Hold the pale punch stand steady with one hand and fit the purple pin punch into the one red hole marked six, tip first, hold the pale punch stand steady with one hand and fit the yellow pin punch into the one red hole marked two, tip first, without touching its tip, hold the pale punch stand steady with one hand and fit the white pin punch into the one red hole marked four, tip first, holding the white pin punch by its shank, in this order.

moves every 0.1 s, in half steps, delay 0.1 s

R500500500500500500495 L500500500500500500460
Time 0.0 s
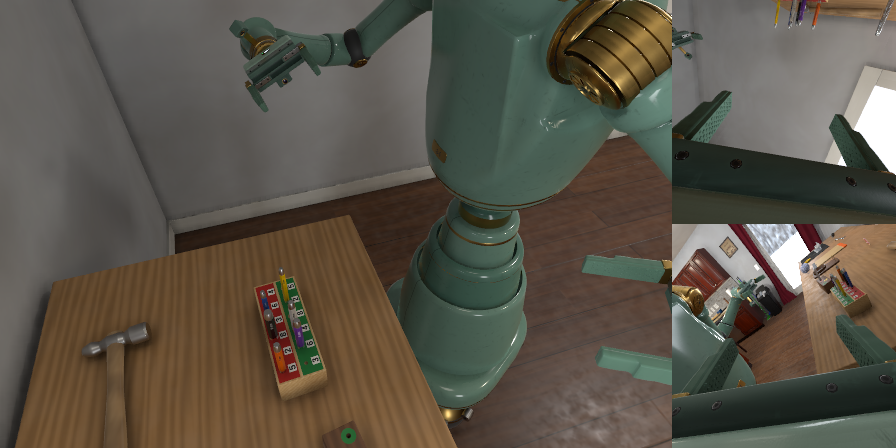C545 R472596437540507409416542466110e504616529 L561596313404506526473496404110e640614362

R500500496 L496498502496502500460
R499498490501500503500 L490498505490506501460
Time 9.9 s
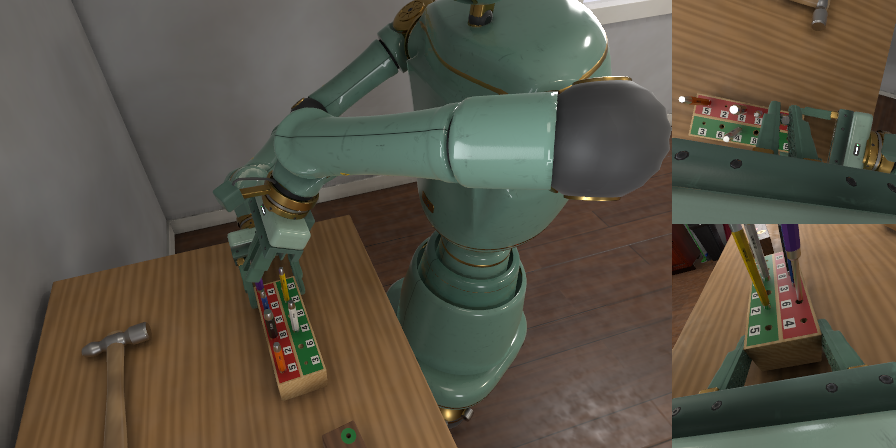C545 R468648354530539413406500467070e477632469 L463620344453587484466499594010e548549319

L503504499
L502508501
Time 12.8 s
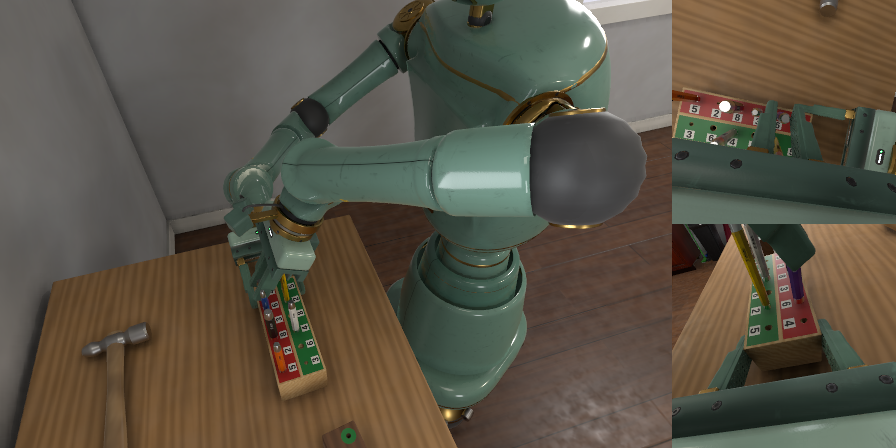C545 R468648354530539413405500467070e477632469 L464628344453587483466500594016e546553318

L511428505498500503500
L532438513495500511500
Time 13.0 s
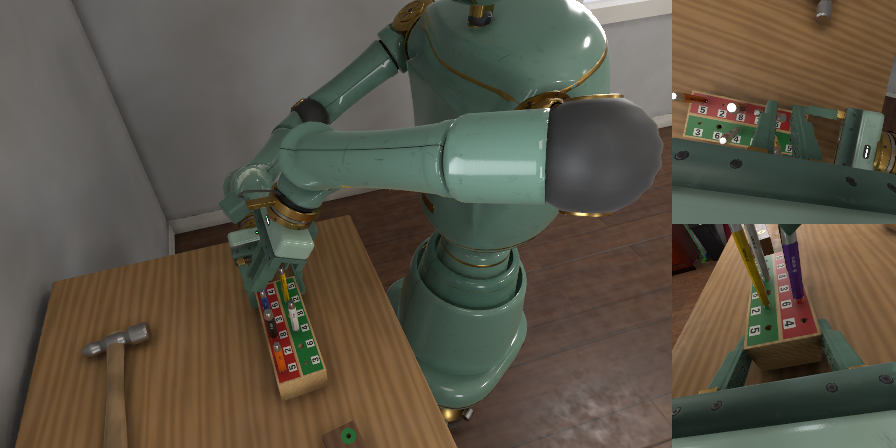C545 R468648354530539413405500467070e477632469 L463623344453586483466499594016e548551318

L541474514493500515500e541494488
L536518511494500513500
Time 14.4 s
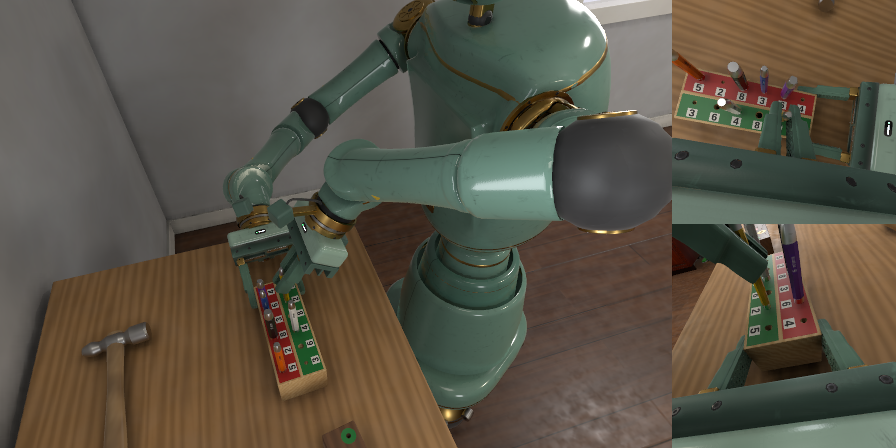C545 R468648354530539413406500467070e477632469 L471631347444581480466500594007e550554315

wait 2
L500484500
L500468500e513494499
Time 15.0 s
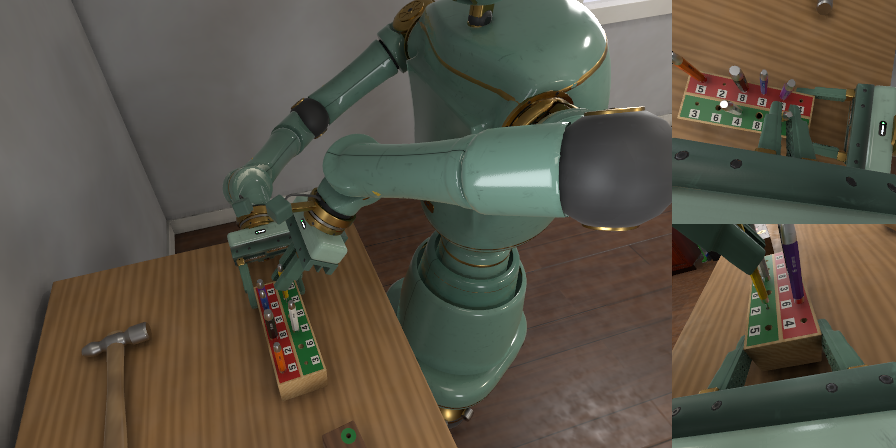C545 R468648354530539413406500467070e477631469 L471627347444581480466500594007e552552315

L500432500
R502498501500500500500 L499418497
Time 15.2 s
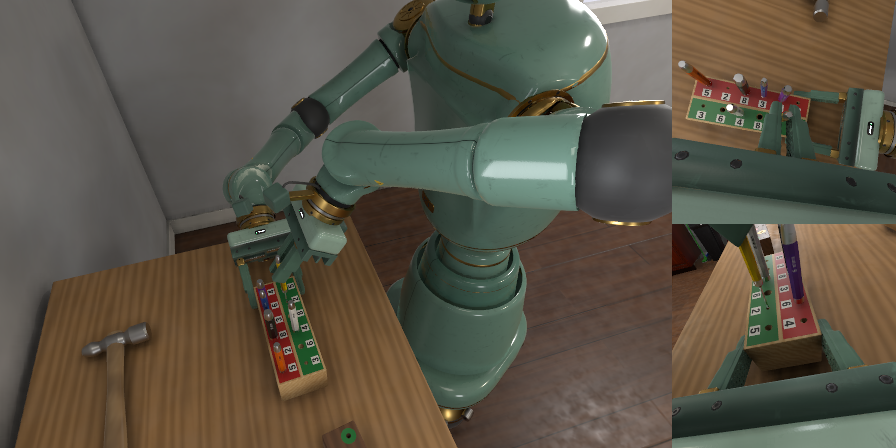C545 R468648354530539413406500467070e477631469 L471623347444581480466500594007e553551316

L500414481
L500424460e542496493
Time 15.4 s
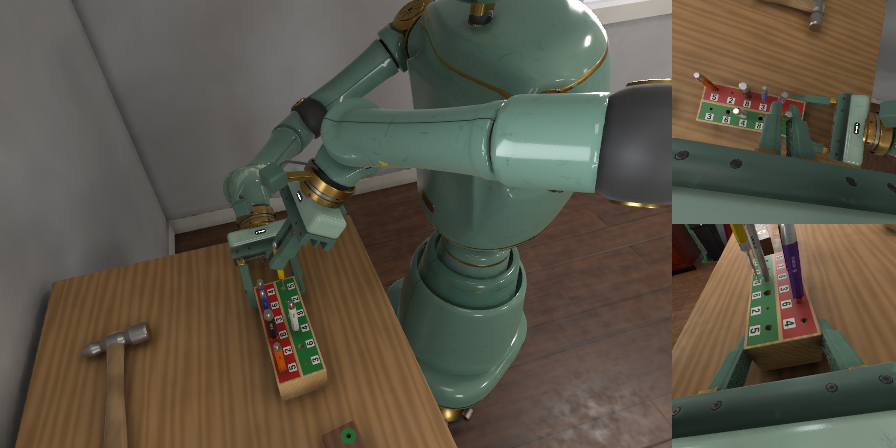C545 R468648354530539413406500467070e477631469 L471614347444581480466500594007e557548317

L497454430499500502500
L494488411
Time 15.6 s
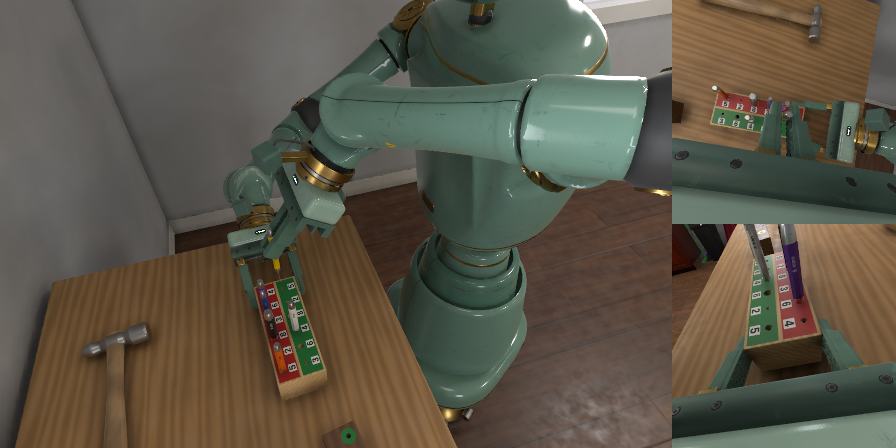C545 R468648354530539413406500467070e477632469 L471605341444581481466499594007e564548315

L497518415
L499540433
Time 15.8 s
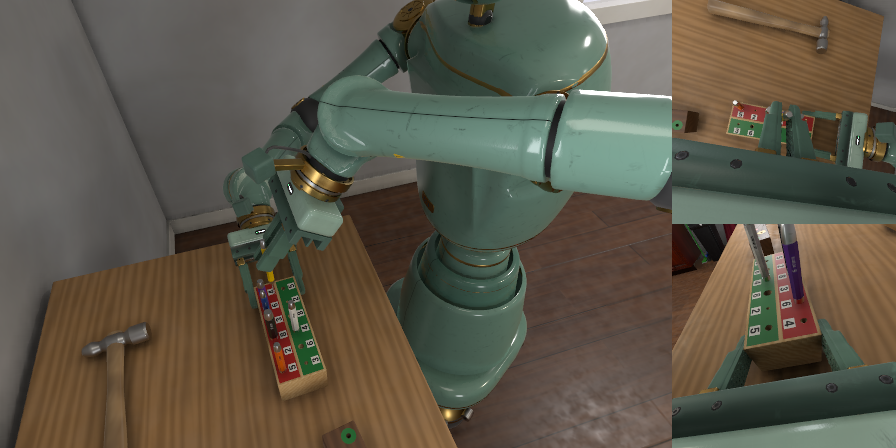C545 R468648354530539413406500467070e477632469 L471605333444580481467499594007e566550313

L501562465
L502574489e489534484
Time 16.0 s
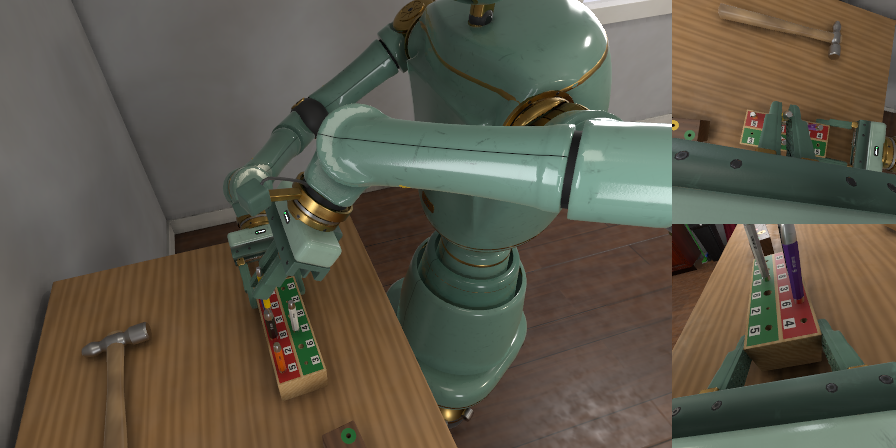C545 R468648354530539413406500467070e477632469 L470609326444580480467500594007e568554311

L502566501
L503550502
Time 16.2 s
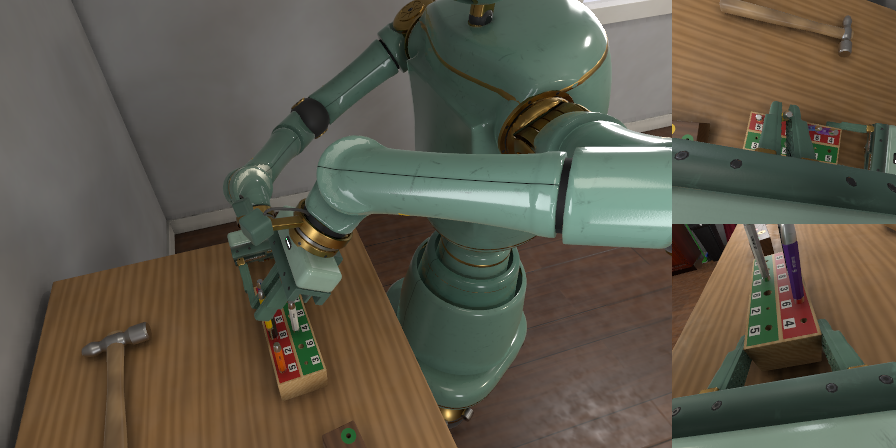C545 R468648354530539413406500467070e477632469 L470619324444580480466500594007e566559308

L503526502
hold
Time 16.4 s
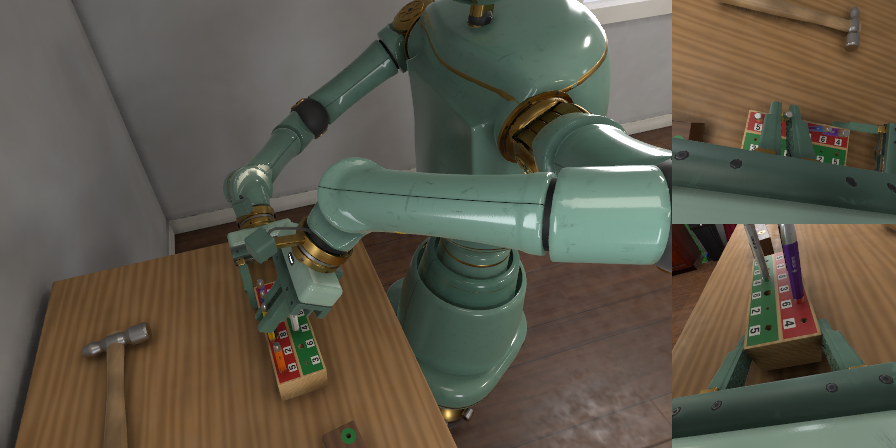C545 R468648354530539413406500467070e477632469 L470623324444580480466500594007e565560308

hold
hold
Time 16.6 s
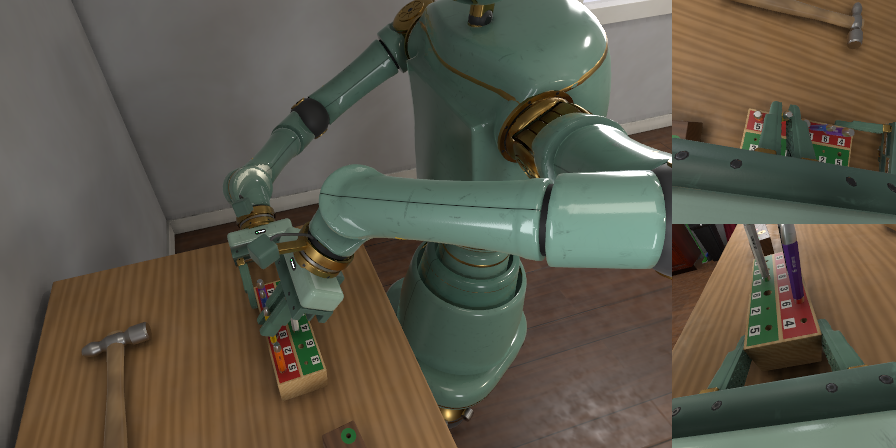C545 R468648354530539413406500467070e477632469 L470624324444580480466500594007e565560308

hold
L501500503
L502504504
L503506502
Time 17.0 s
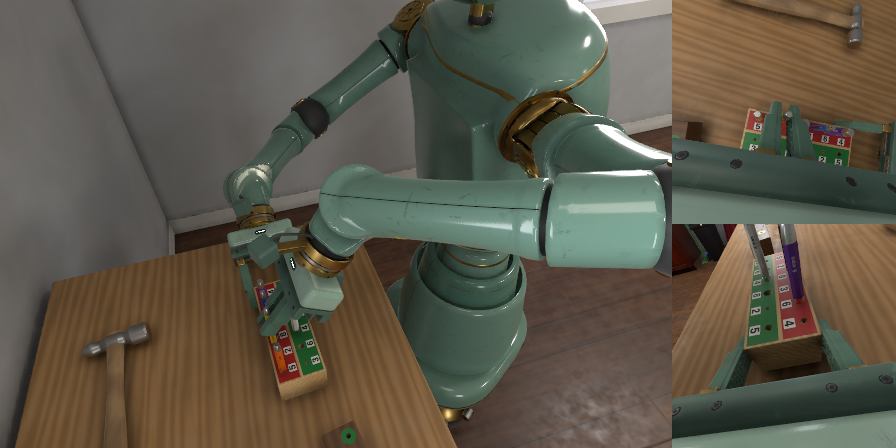C545 R468648354530539413406500467070e477632469 L470624324444580480466500594007e565560308

L502508501
L502510501
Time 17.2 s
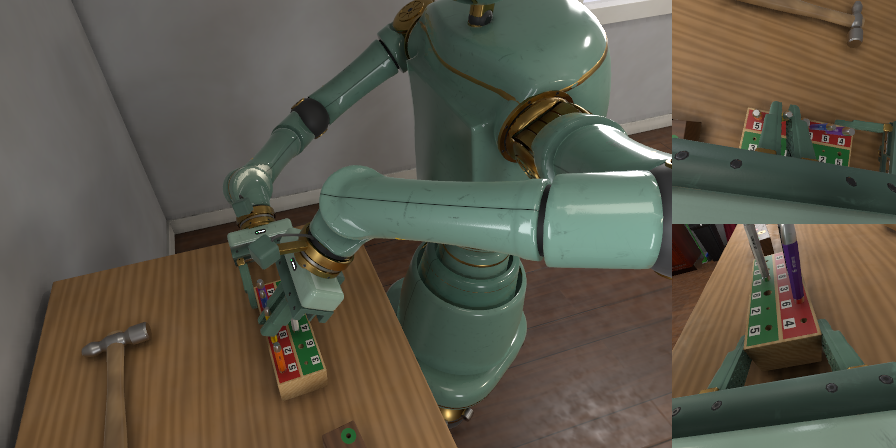C545 R468648354530539413406500467070e477632469 L471625325444580480466500594007e565560308

L502508501
L500506500
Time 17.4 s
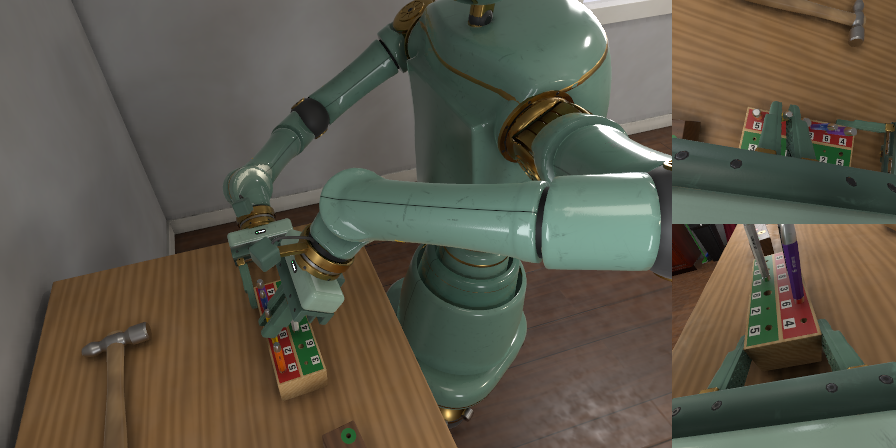C545 R468648354530539413406500467070e477632469 L471625325444580480466500594007e565560308

hold
L502498501
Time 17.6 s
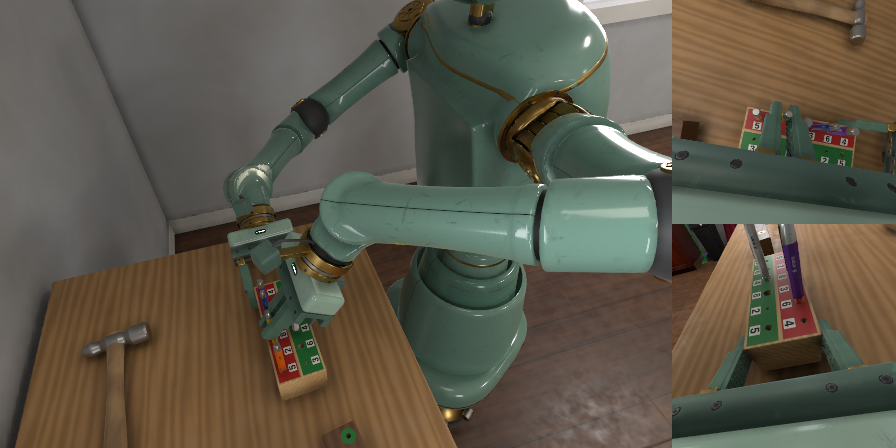C545 R468648354530539413406500467070e477632469 L471627325444580480466500594007e564561308

hold
R502498501500500500500 L502500501
L502508501
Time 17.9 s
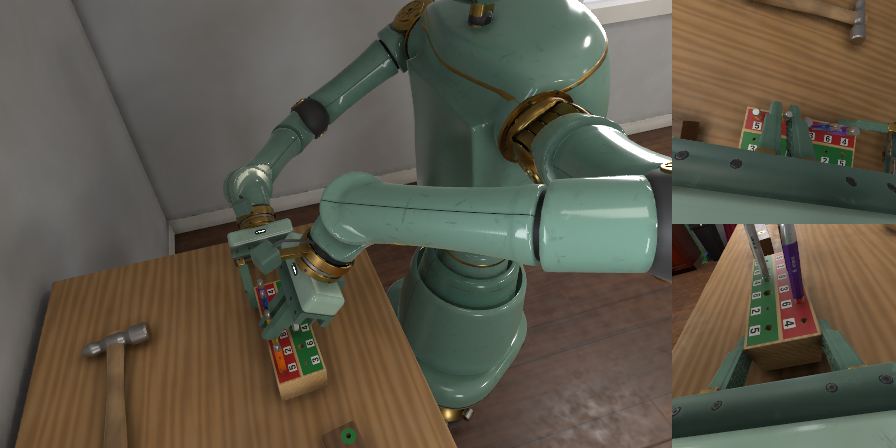C545 R468648354530539413406500467070e477632469 L471626325444580480466500594007e564561308

L502518501
L502524501
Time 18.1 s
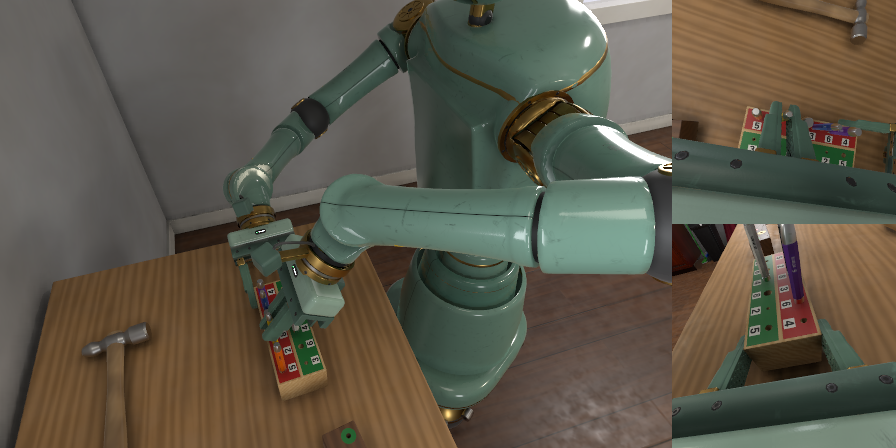C545 R468648354530539413406500467070e477632469 L471628325444580480466500594007e564561308

L502522501
L502512501
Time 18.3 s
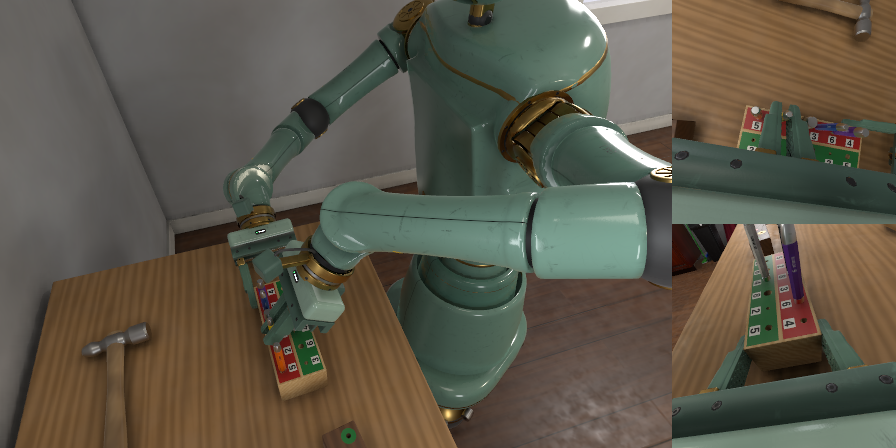C545 R468648354530539413406500467070e477632469 L471631325444580480466500594007e563562307

hold
hold
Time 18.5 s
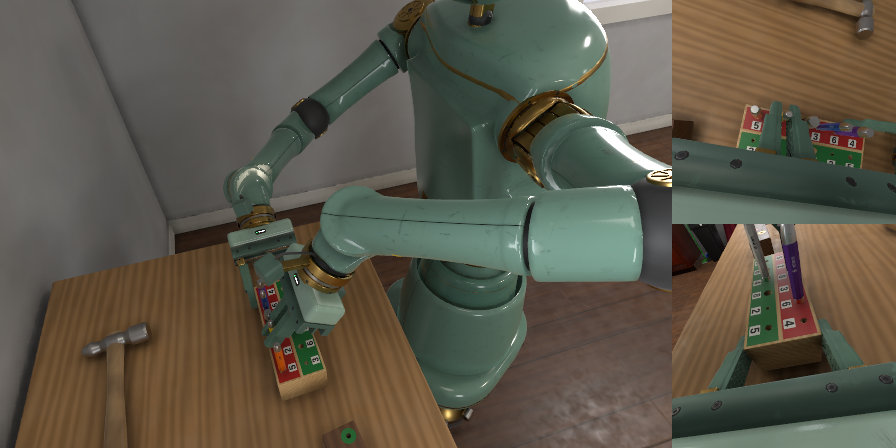C545 R468648354530539413406500467070e477632469 L471631325444580480466500594007e563562307

L502500501501500498510
hold
L502500501500500500500
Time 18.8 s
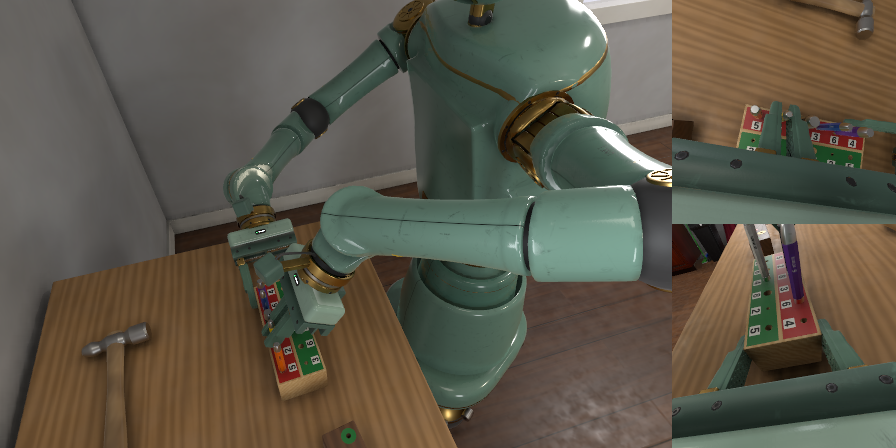C545 R468648354530539413406500467070e477632469 L471632325444580480466500594014e563562307

hold
L502488501
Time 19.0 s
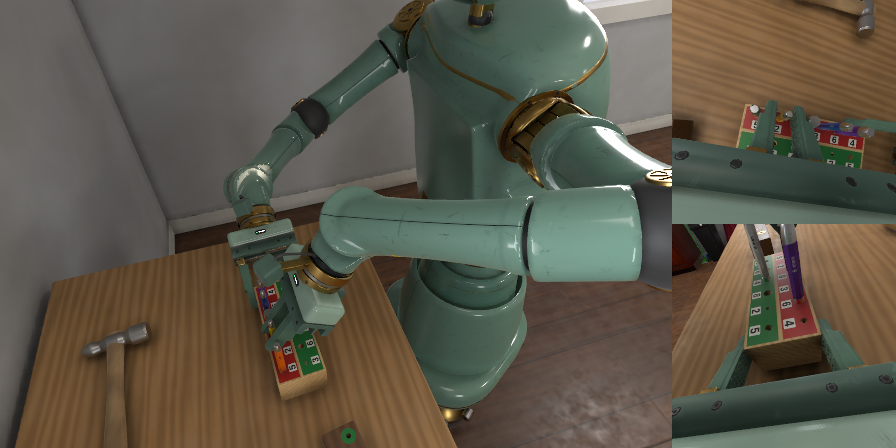C545 R468648354530539413406500467070e477632469 L471632325444580480466500594017e563562307

L500470500
L500444500
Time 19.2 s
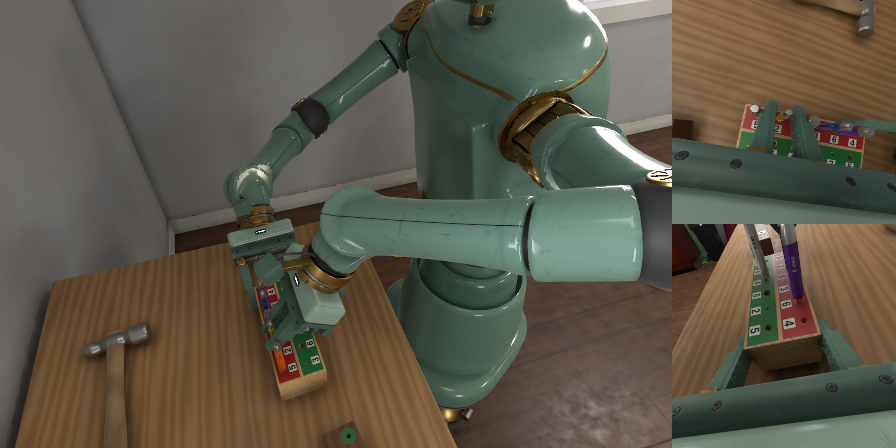C545 R468648354530539413406500467070e477632469 L471631325444580480466500594017e563562307

L500420500e522478507
L508422517498500503500
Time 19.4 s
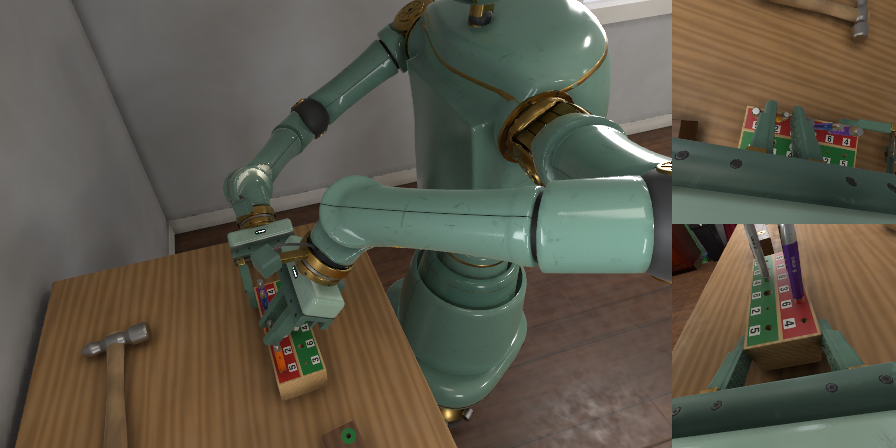C545 R468648354530539413406500467070e477632469 L471624325444580480466500594017e566559308

L526448545497500508500
L531490552497500508500
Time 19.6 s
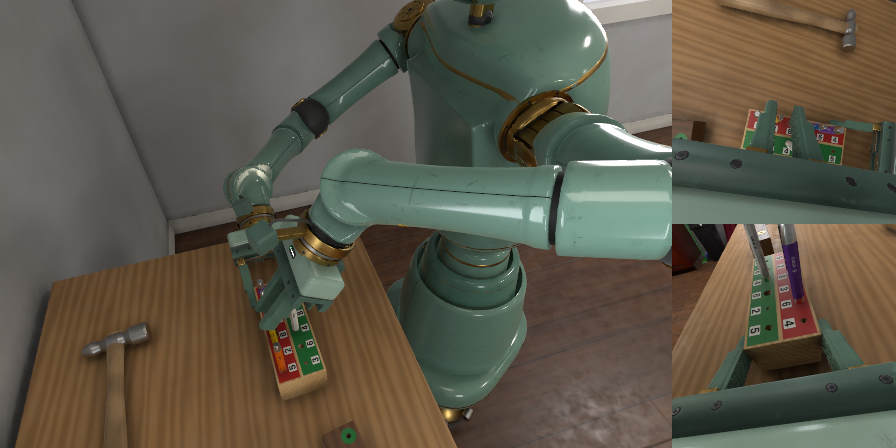C545 R468648354530539413406500467070e477632469 L471617326443580480466500594017e567558309

L523534535498500506500
L511564516
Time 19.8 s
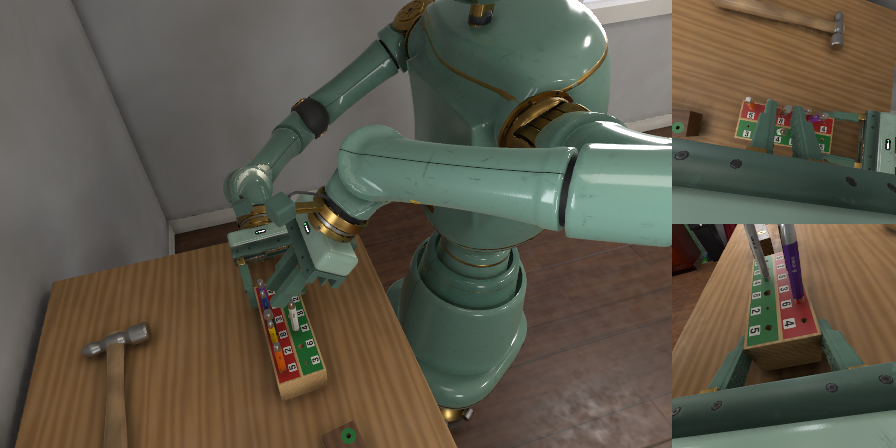C545 R468648354530539413405500467070e477632469 L475616333440577479466500594017e568557309

L505574508
L502568504
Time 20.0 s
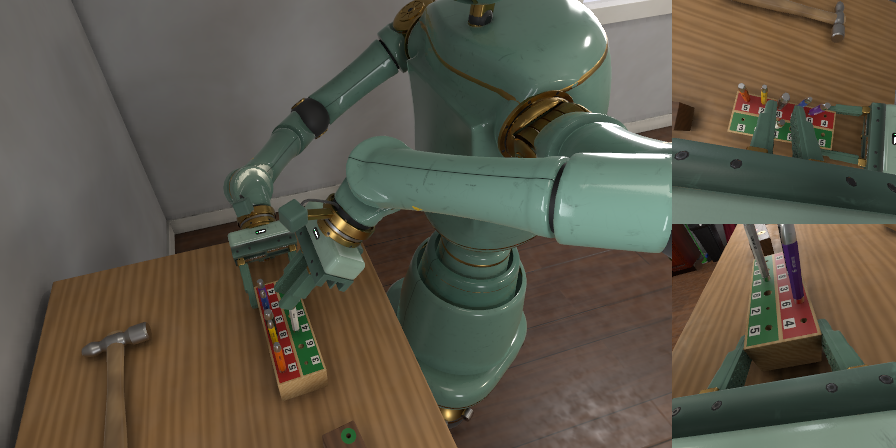C545 R468648354530539413405500467070e477632469 L476622333440577479466500594017e567558309

L503556502e479528492
L503536502
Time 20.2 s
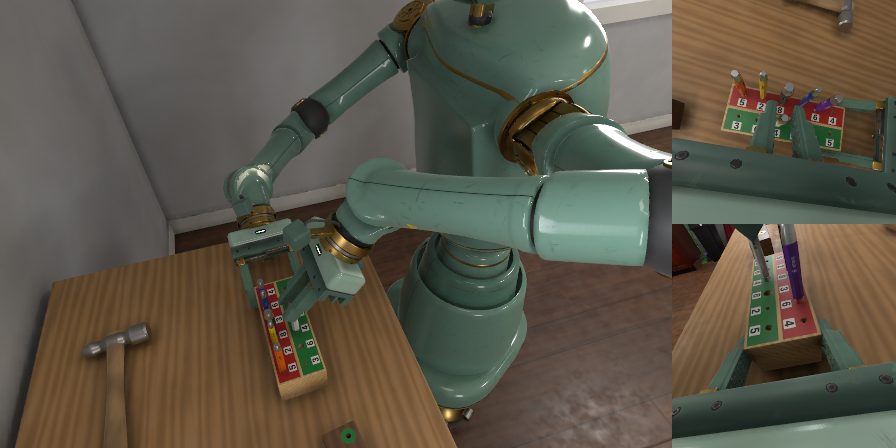C545 R468648354530539413406500467070e477632469 L476631334440577478466500594017e563562307

L502516501
hold
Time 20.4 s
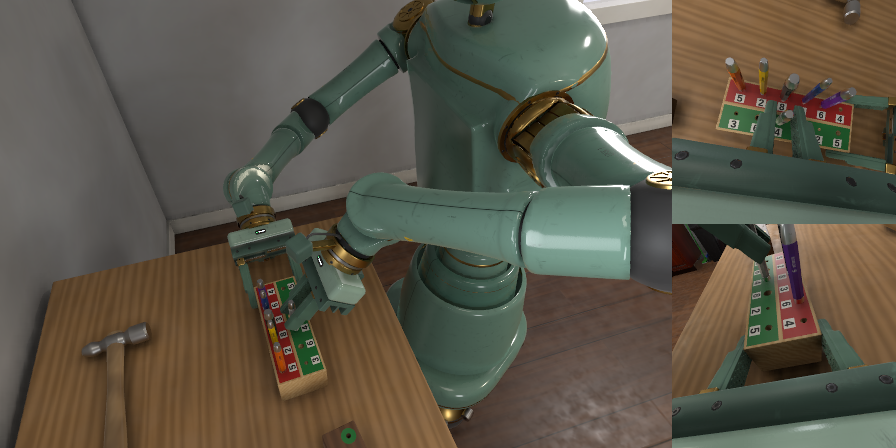C545 R468648354530539413406500467070e477632469 L476634334440577479466500594017e563563307

hold
hold
L502498501500500500483
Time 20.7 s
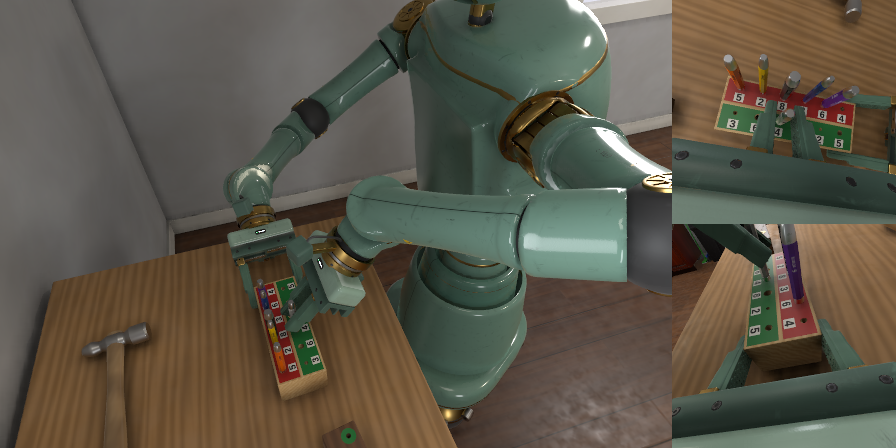C545 R468648354530539413406500467070e477632469 L476635334440577479466500594017e562563307

hold
hold
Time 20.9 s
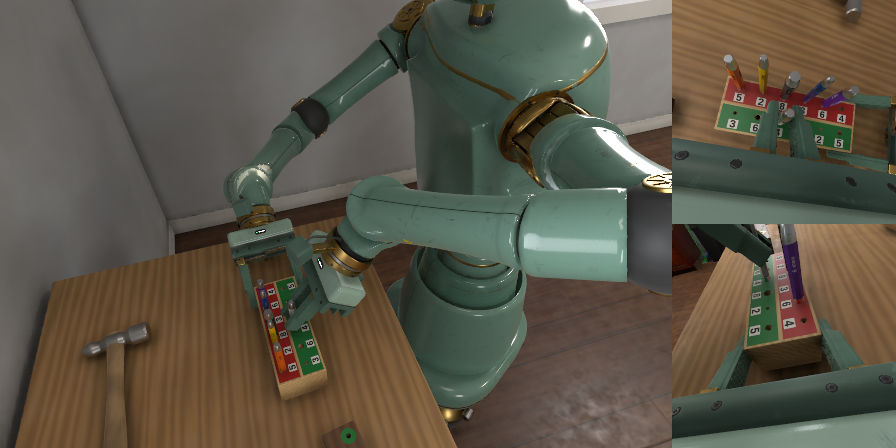C545 R468648354530539413406500467070e477632469 L476634334440577479466500594009e562563307

hold
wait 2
L502484501
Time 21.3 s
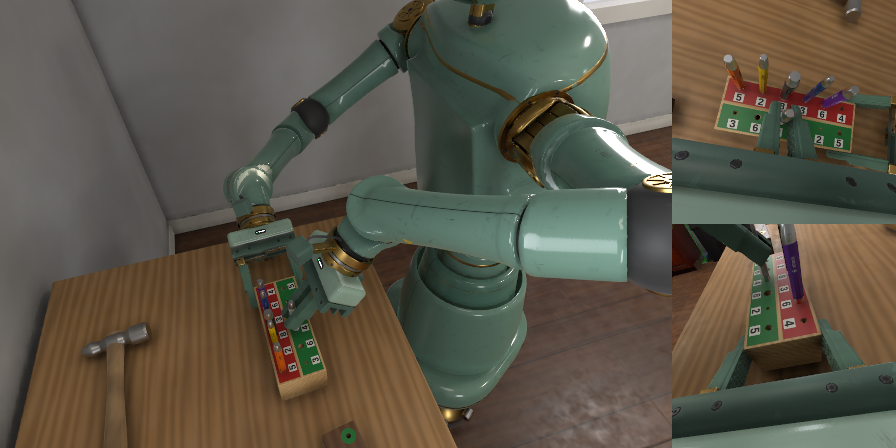C545 R468648354530539413406500467070e477632469 L476634334440577479466500594009e562563307

L500470500
L500460500
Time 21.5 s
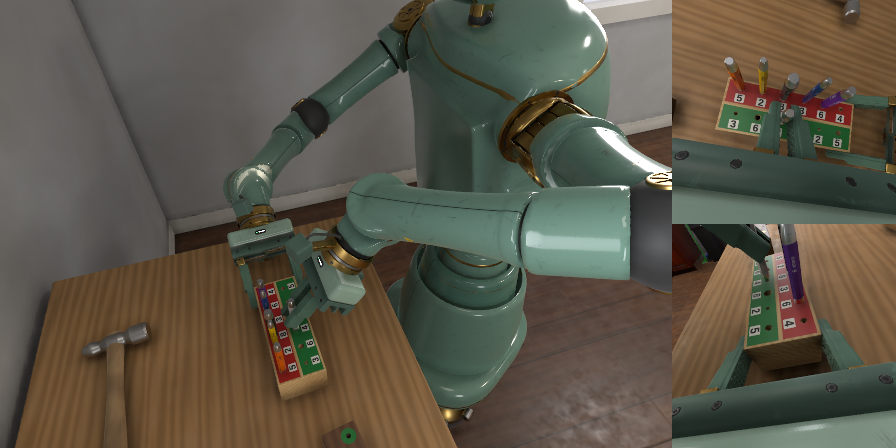C545 R468648354530539413406500467070e477632469 L476632334440577479466500594009e564562307

L501456498
L500448500
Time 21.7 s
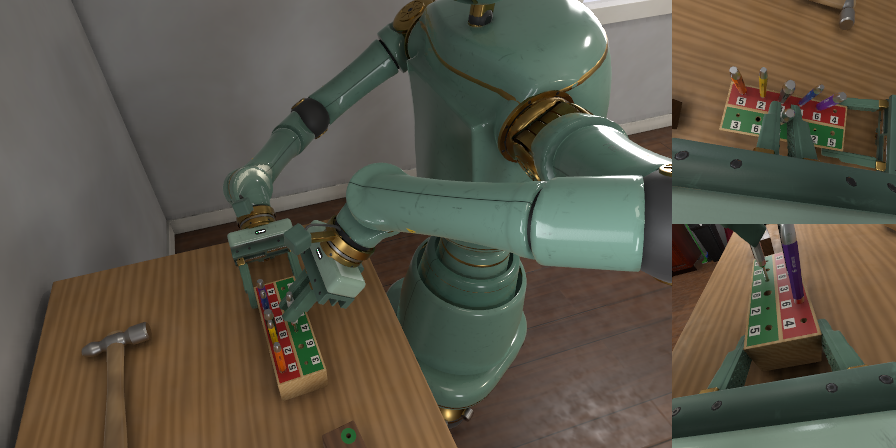C545 R468648354530539413406500467070e477632469 L476628334440577479466500594009e564561308

L500440500
L500424500e521476511
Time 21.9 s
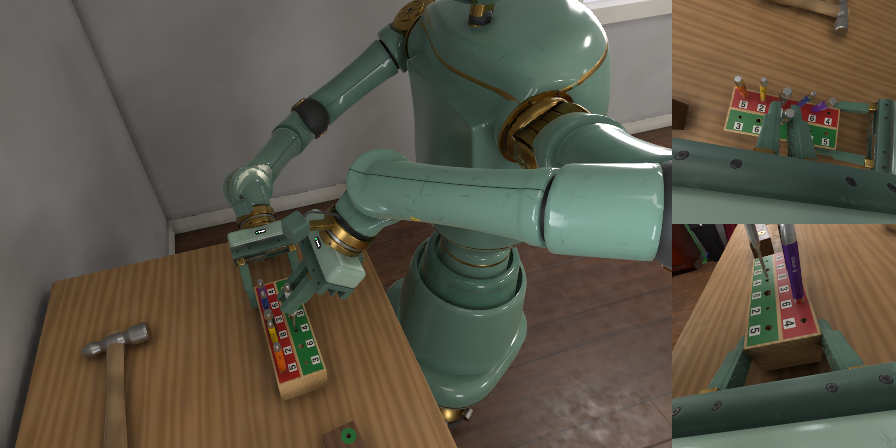C545 R468648354530539413406500467070e477632469 L476623334440577479466499594009e566559308

L498412503e518474513
L482422522
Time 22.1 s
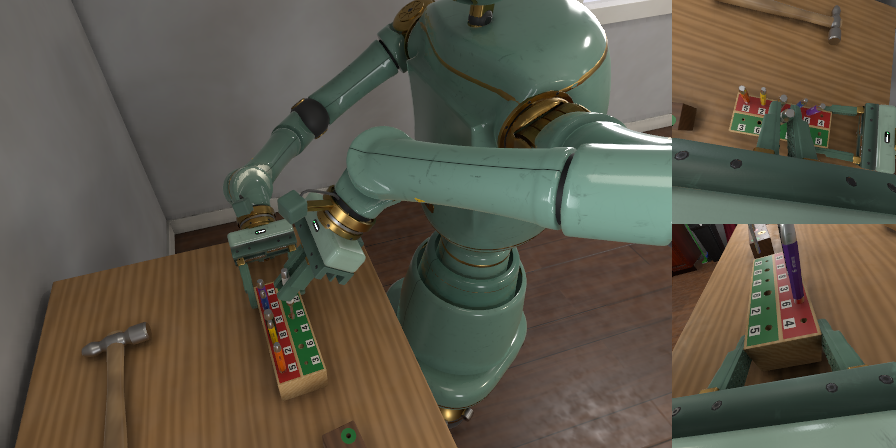C545 R468648354530539413406500467070e477632469 L476614334440577479466500594009e569556309

L463444543
L444472562
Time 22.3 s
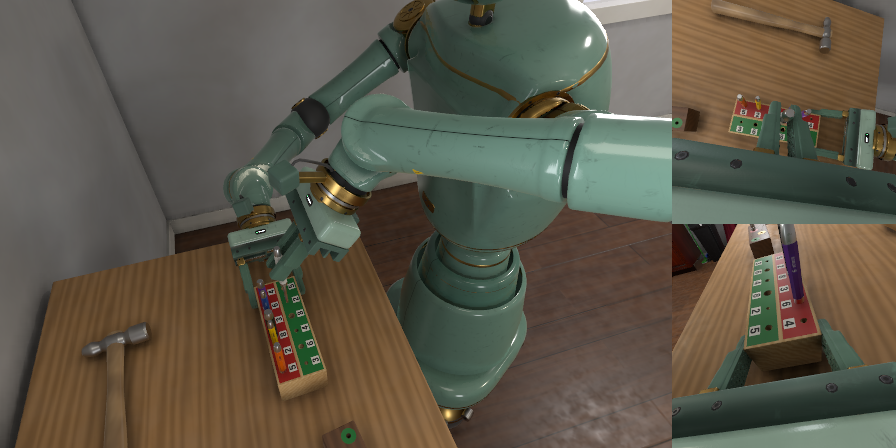C545 R468648354530539413405500467070e477632469 L472605338440577479466500594009e566549314

L440496569
L451526559e421492531
